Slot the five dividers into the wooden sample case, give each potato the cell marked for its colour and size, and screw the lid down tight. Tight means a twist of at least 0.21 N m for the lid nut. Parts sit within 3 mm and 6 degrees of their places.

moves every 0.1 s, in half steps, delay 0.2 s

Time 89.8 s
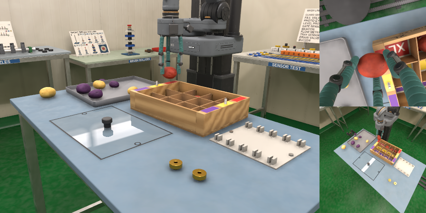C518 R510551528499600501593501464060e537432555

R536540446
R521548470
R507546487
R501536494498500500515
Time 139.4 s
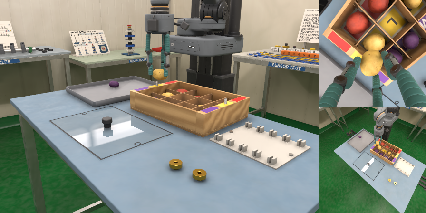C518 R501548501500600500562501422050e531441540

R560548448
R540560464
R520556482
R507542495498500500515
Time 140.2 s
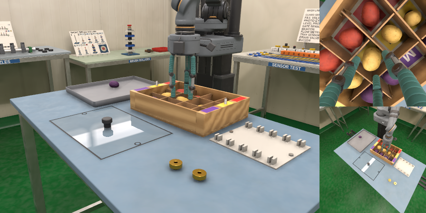C518 R519563485500600500563500422057e538452526

hold
hold
R493478509
R481456522500500500497
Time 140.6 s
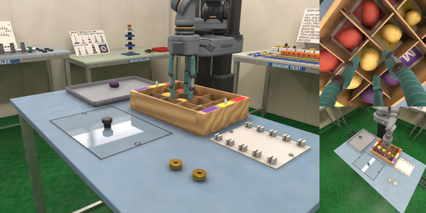C518 R519564485500600500563500422057e538452526

R461452544
R443462564e479470548
R429474577
R429484583
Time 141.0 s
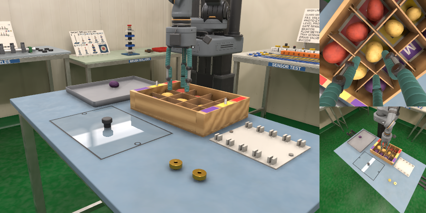C518 R515556490499600499563500422054e537446532

R427490583
R427496583
R425498582
R425500582
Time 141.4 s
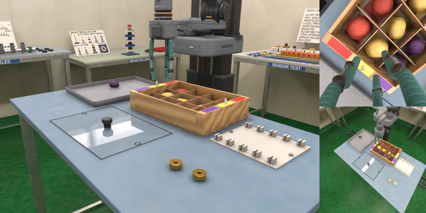C518 R500552507500600499563499422054e530441542

R425502582
R426506585e456504533
R427506583
R427506583
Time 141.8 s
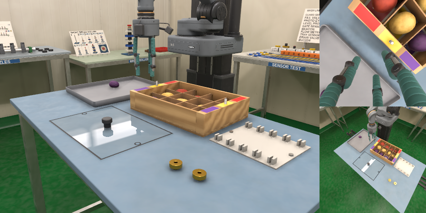C518 R484552525500600499563499422054e520438550

R427508583
R427510583
R427512583
R427514581
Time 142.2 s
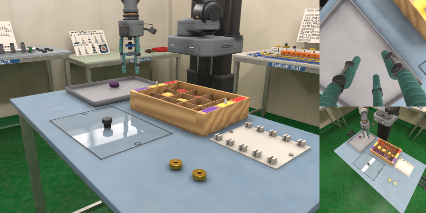C518 R468554543500600499563499422054e510440558

R429516581
R431516575
R447518559
R466516539502500502500e476518518
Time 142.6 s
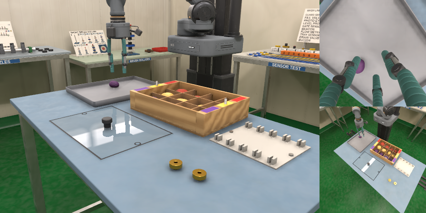C518 R453557561501600499563499422054e496443565

R484510518
hold
hold
R500520498500500500503
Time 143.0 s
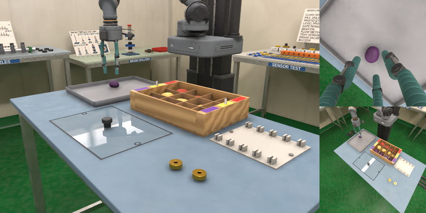C518 R445560570500600499563499422054e489446570

R500540500500500500503
R500548500
R500544500
R500538500
